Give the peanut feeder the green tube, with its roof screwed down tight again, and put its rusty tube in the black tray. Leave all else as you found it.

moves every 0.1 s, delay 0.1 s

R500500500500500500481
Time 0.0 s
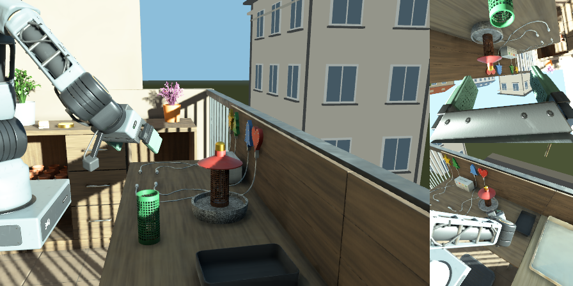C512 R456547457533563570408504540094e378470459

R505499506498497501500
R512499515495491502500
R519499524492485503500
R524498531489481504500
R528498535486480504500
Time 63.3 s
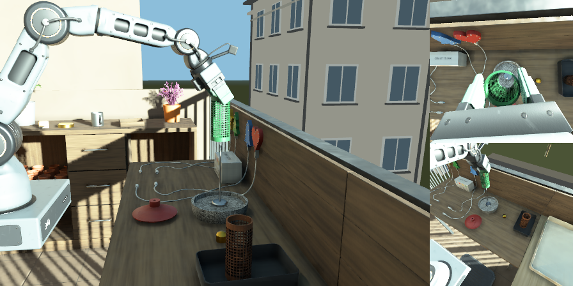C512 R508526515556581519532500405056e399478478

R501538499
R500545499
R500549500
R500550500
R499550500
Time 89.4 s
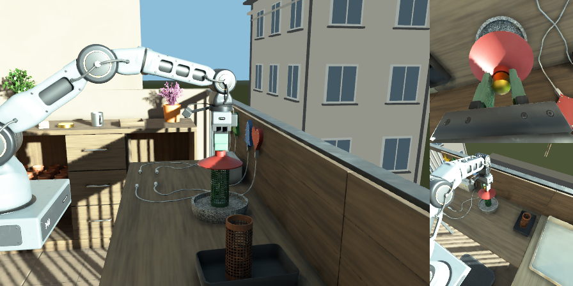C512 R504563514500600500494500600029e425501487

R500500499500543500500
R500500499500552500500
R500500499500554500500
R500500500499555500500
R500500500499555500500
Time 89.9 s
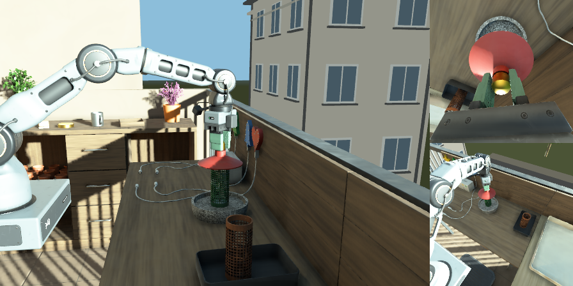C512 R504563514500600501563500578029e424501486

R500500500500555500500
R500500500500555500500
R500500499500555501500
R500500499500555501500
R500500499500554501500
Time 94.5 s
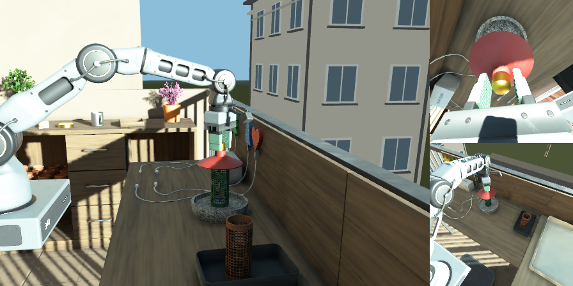C512 R504563514500600500454500411041e424501486

R500499500500445500500
R500500500500446500500
R500500500500446500500
R500500500500445500500
R500500500500445500500
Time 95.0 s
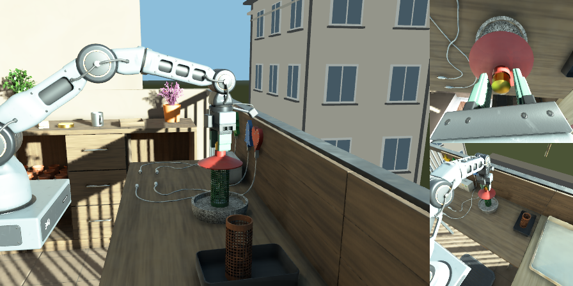C512 R504563514500600500552500414041e424501486

R500500499500445500500
R500500500500445500500
R500500500500445500500
R500500500500445500500
R500500500500445500500
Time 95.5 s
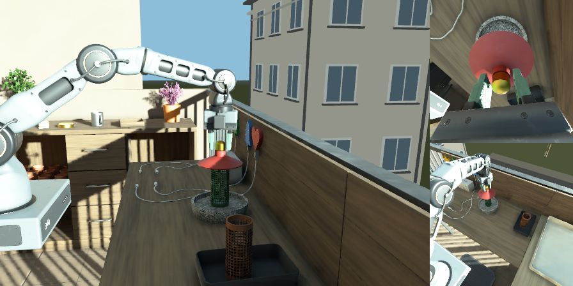C512 R504563514500600500600500501041e425501486

R500500500500446500500
R500500500500446500500
R500500500500445500500
R500500500501445500500
R500500500501445500500
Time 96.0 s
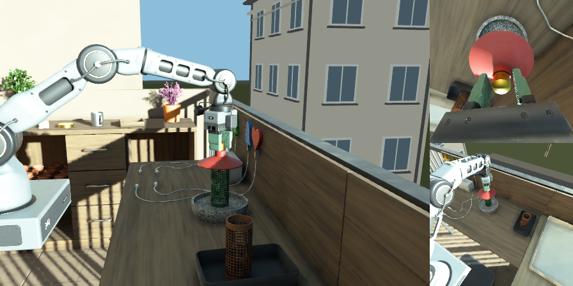C512 R504563514500600500551500586041e425501487

R500500499500449500500
R500500500500468500500
hold
hold
R500500499500500500500
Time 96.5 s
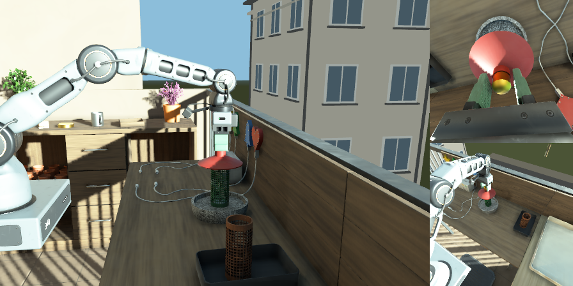C512 R504563514500600500494500600041e425501487

hold
hold
R500499500500500500460
hold
hold
hold
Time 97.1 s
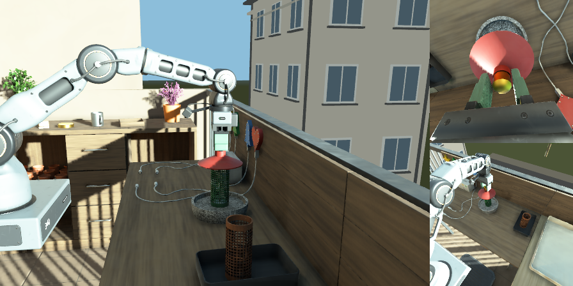C512 R504563513500600500494500600033e425501486

hold
hold
R500500499500504500500
R500500499500523500500
R500500499500544500500
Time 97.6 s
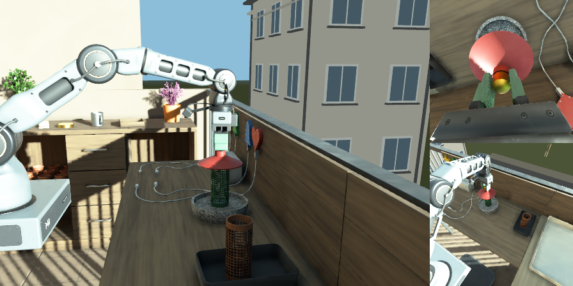C512 R504563514500600500501500600029e425501487

R500500499500553500500
R500500500499555500500
R500500500499555500500
R500500500500555500500
R500500500500554500500
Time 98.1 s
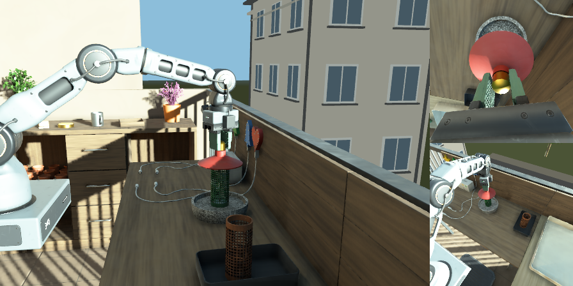C512 R504563514500600500584500554029e425501486

R500500500499554500500
R500500500499554501500
R500500500500555501500
R500500500500556501500
R500500500500555501500
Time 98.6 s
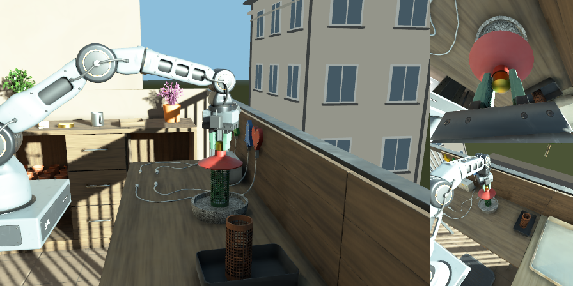C512 R504563514500600500590500457029e424500486

R500500500500555501500
R501500500500555501500
R501500500500555501500
R501500499500554500500
R501500499500555500500
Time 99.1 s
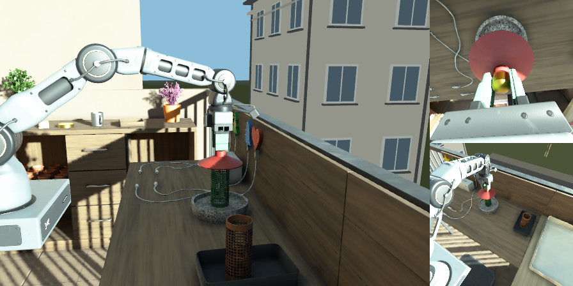C512 R504563514500600500509500400029e424501487

R501500499500555500500
R501500499500555500500
R501500499500555500500
R501500499500555500500
R501500499500555500500
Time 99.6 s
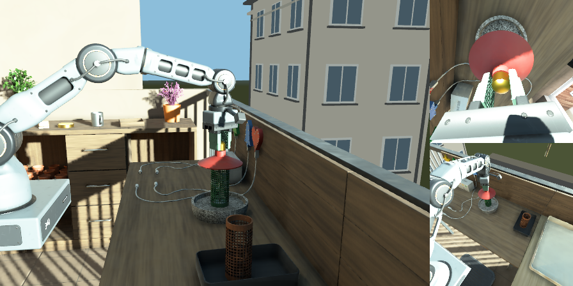C512 R504563514500600500419500441029e424501487

R500500499500555500500
R500500499500555500500
R500500499500555500500
R500500499500555501500
R500500499500555501500
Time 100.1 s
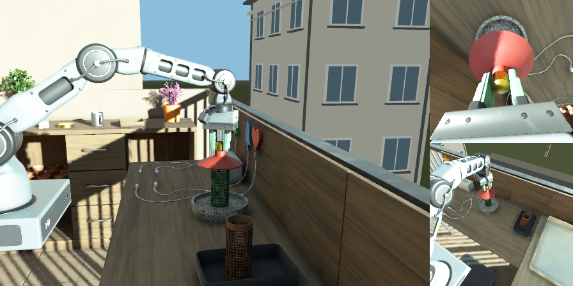C512 R504563514500600500408500538029e424501487

R500500499500551500500
R500500499500532500500
R500499499500512501500
hold
hold
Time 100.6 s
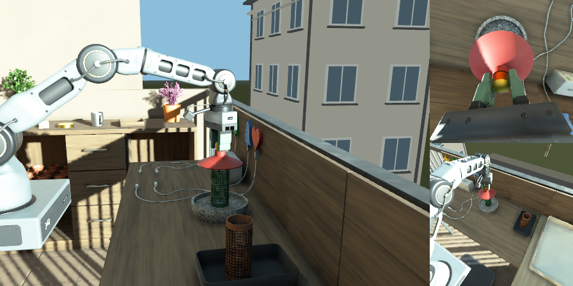C512 R504563514500600500445500584029e424501487

R500499499500500500512
hold
hold
hold
R500500500500496500500
R500500500500477500500
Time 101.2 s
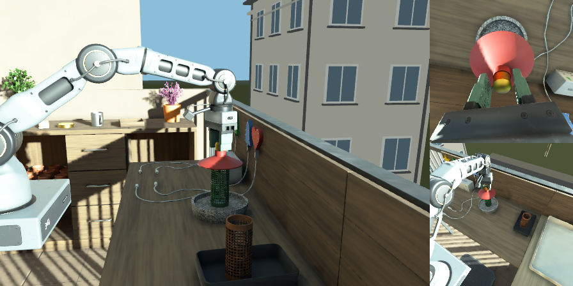C512 R504563513500600500445500583041e424501486

R500500500500456500500
R500500500500447500500
R500500500500446500500
R500500500500445500500
R500500500500445500500
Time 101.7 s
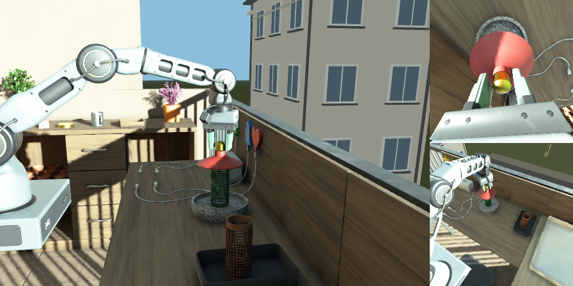C512 R504563513500600500401500514041e424501486

R500500500500445500500
R500500500500445500500
R500500500500446501500
R500500500500445501500
R500500500501445500500
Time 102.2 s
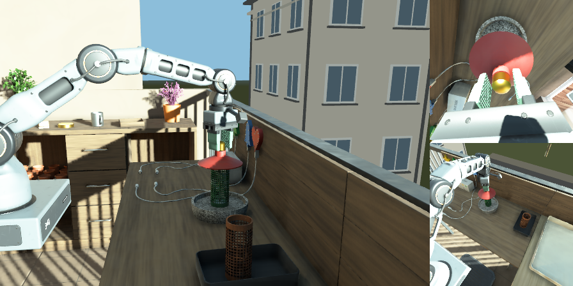C512 R504563514500600500436500423041e425501487

R499500500501445500500
R500500500500445500500
R500500500500445500500
R500500500500446500500
R500500499500445500500
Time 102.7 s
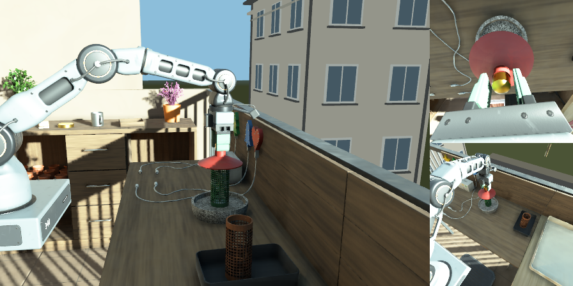C512 R504563514500600500534500406041e425501487

R500500500500445500500
R500500500500445500500
R500500500500445500500
R500500500500446500500
R500500500501446500500
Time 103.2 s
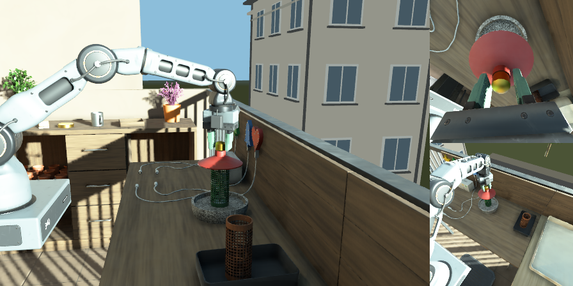C512 R504563514500600500598500480041e425501487

R500500500501445500500
R500500499500445500500
R500500500500445499500
R500500500500445500500
R500499500500445500500
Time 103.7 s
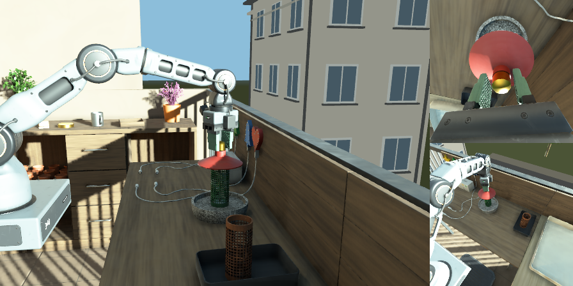C512 R504563514500600500567500574041e424501486

R500500500500446500500
R500500500501449500500
R500500500501468500500
hold
hold
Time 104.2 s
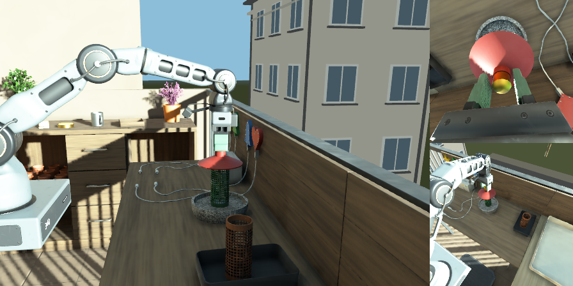C512 R504563514500600500494500600041e425501486

R500500500500500500500
hold
R500500500500500500460
hold
hold
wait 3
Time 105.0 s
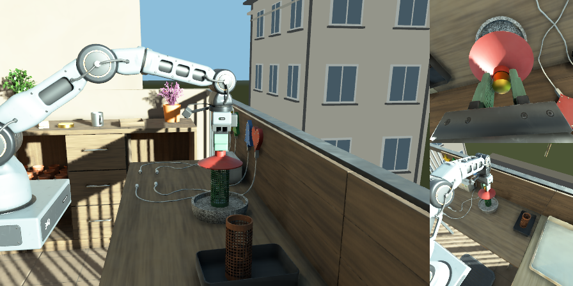C512 R504563514500600500494499600029e425501486

R500500499500504500500
R500500499499523500500
R500500499499543500500
R500500499500553500500
R500499499500554500500
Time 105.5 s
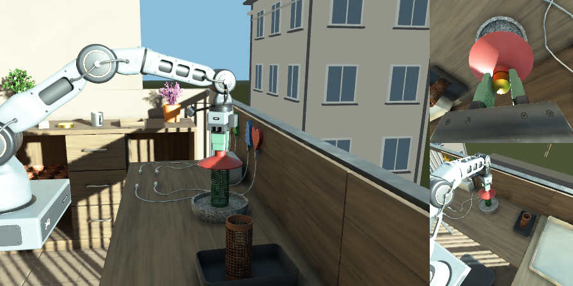C512 R504563514500600500537500593029e425501486

R500499499499555500500
R500499500499555500500
R500499500500555500500
R500499500500555501500
R500499499500554501500
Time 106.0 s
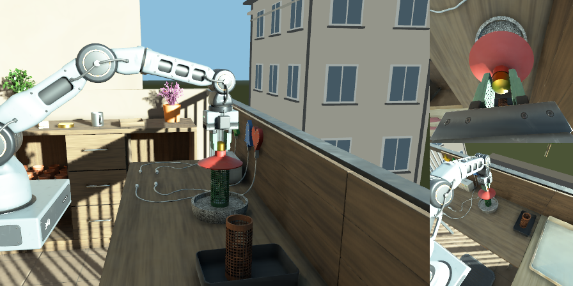C512 R504563514500600500599500517029e424500486

R500499499500555501500
R500499499500555501500
R500499499500555501500
R500499499500555501500
R500499499500555501500
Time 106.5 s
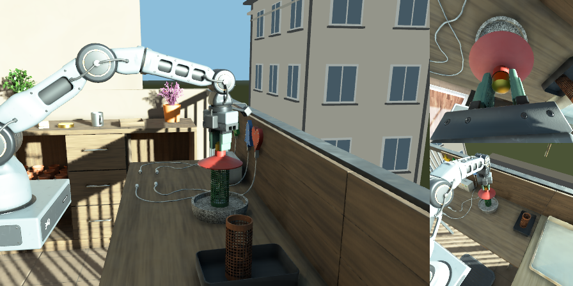C512 R504563514501600500565500424029e424500486

R500499499500555501500
R500499499500555501500
R500499499500555501500
R500499499500555500500
R500499499500555500500
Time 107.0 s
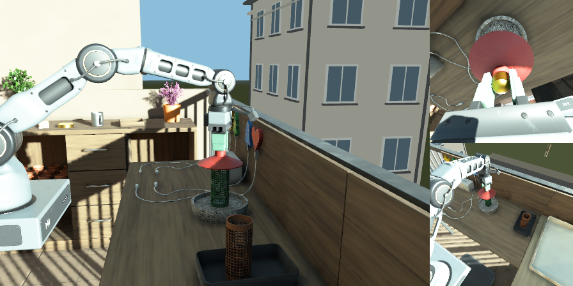C512 R504563514500600500469500405029e424501487

R500499499500555500500
R500499499500555500500
R500499499500555500500
R500499499500555500500
R500499499500555500500
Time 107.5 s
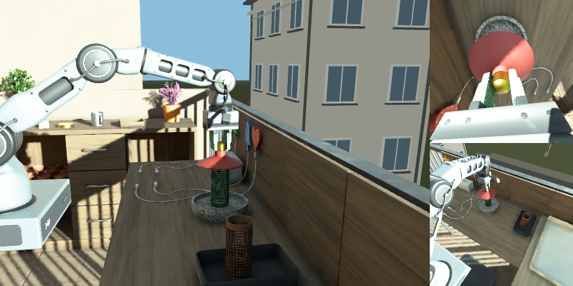C512 R504563514500600500403500478028e424501487

R500499499500555500500
R500499499500554500500
R500499499500555500500
R500499499500551500500
R500499499500532500500
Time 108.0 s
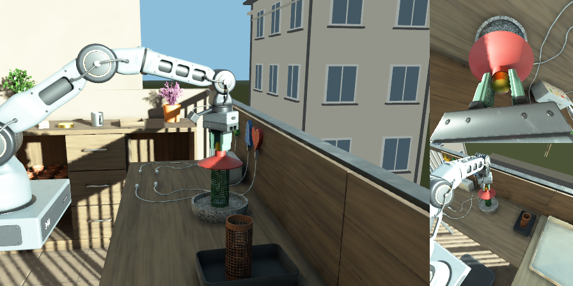C512 R504563514500600500430500572028e424501487

hold
R500499499500502500500
hold
hold
R500499499500499500512
hold
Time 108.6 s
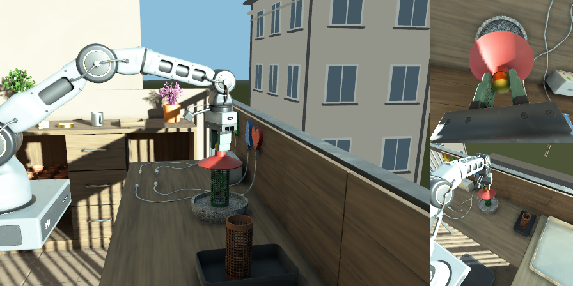C512 R504563514500600500445500584028e424501487

hold
hold
R500500500500499500500
R500501501500492500500
R500501501500483500500
